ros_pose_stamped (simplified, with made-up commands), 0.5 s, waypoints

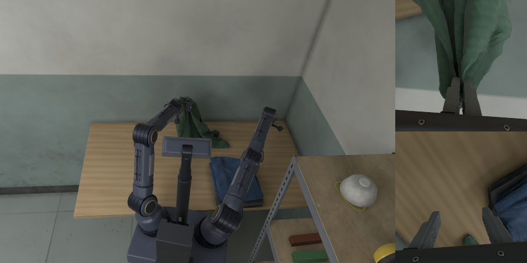R 706 -362 212, 15 -4 -99, -95 26 -15, 60. L 695 123 387, 85 -12 -52, 15 99 1, 4. Base. Camera -771 -99 1603, 71 7 -70, 17 -98 8
right_pose: {position: {x: 0.7063, y: -0.3616, z: 0.2115}, orientation: {x: -0.604, y: 0.793, z: -0.061, w: 0.046}}
right_gripper: {position: 0.0604}
left_pose: {position: {x: 0.6950, y: 0.1232, z: 0.3866}, orientation: {x: 0.065, y: 0.868, z: -0.034, w: 0.491}}
left_gripper: {position: 0.0038}
base: {forward: 0.0000, left: 0.0000, turn_left: 0.000}

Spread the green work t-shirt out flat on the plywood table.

right_pose: {position: {x: 0.7063, y: -0.3614, z: 0.2117}, orientation: {x: -0.604, y: 0.793, z: -0.061, w: 0.047}}
left_pose: {position: {x: 0.6596, y: 0.1680, z: 0.4709}, orientation: {x: 0.035, y: 0.838, z: -0.022, w: 0.544}}
left_gripper: {position: 0.0005}
base: {forward: 0.0001, left: -0.0002, turn_left: 0.000}
